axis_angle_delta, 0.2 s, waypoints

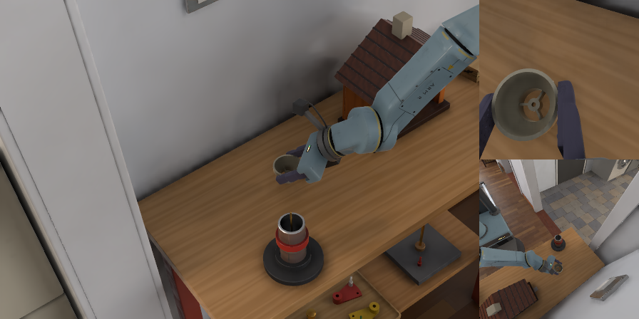R 658 337 57, 65 48 -59, 59 -81 0, 56. Camera -135 897 1080, 60 -34 -72, -56 -82 -9

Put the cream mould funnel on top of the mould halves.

position: -2.0 1.4 4.0; rotation: -0.93 -0.05 0.37 0.1; gripper: 5.0
